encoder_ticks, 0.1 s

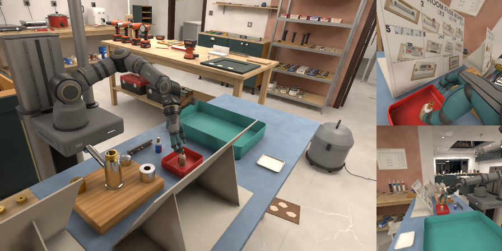R joints 98 -68 99 96 42 44 76, 555 146 89, 35 16 -92, 40 -92 -1, 50, tips 12 8 105, 20 70 105, 5 70 105. Torso joints 548. Base. Camera 991 -430 560, -52 72 -47, 79 61 6
3168,1274,3169,3146,2528,2552,2914,50,12,8,105,20,70,105,5,70,105,548,0,0,2048

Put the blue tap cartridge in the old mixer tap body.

3172,1285,3121,3082,2478,2734,2978,49,12,8,105,20,70,105,5,71,105,548,0,0,2048
